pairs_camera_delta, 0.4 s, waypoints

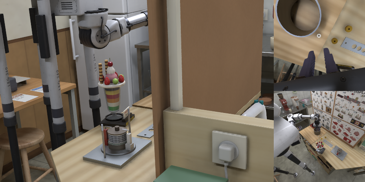R 149 -86 1548, 5 96 29, 7 28 -96, 22. Base. Camera 551, -6 -95 -29

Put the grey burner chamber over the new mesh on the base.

position x=+61 y=-30 z=+75 rotation rx=-0.3 ry=-8.2 rz=-2.4 | base forward=+0 left=+0 turn_left=+0.0
